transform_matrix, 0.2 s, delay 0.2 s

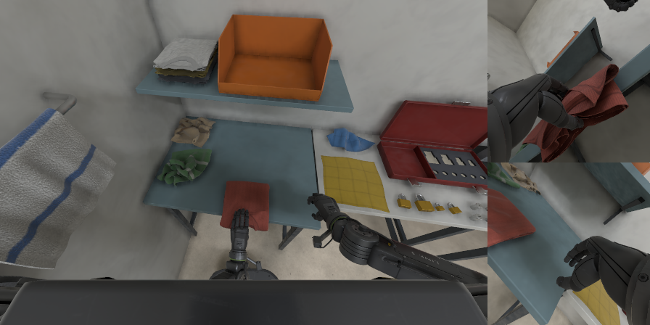R 348 -237 884, 26 3 -96, 96 11 26, 30, tips 12 18 105, 18 60 105, 3 60 105, -11 61 103, -24 63 92. L 349 -6 783, 93 -8 -36, -36 4 -93, 50, tips 13 -11 106, 18 -71 107, 3 -77 105, -10 -77 102, -23 -77 91. Base. Head 0 54. Camera 123 -2 1471, 58 0 -81, 0 -100 0
right matrix: -0.118 0.958 0.262 0.348 0.993 0.113 0.032 -0.237 0.001 0.264 -0.965 0.884; gripper: 0.030; thumb: 0.012 0.018 0.105; index: 0.018 0.060 0.105; middle: 0.003 0.060 0.105; ring: -0.011 0.061 0.103; little: -0.024 0.063 0.092
left matrix: -0.093 -0.358 0.929 0.349 -0.996 0.043 -0.084 -0.006 -0.010 -0.933 -0.361 0.783; gripper: 0.050; thumb: 0.013 -0.011 0.106; index: 0.018 -0.071 0.107; middle: 0.003 -0.077 0.105; ring: -0.010 -0.077 0.102; little: -0.023 -0.077 0.091
base: 0.000 0.000 0.000
head: 0.000 0.950

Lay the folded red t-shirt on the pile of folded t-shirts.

right matrix: -0.118 0.958 0.262 0.348 0.993 0.113 0.032 -0.237 0.001 0.264 -0.964 0.884; thumb: 0.013 0.018 0.105; ring: -0.010 0.060 0.103; little: -0.023 0.063 0.092
left matrix: -0.093 -0.338 0.936 0.346 -0.996 0.038 -0.086 -0.006 -0.006 -0.940 -0.340 0.791; gripper: 0.022; thumb: 0.014 -0.029 0.101; index: 0.017 -0.057 0.104; middle: 0.003 -0.064 0.104; ring: -0.010 -0.064 0.102; little: -0.023 -0.066 0.092
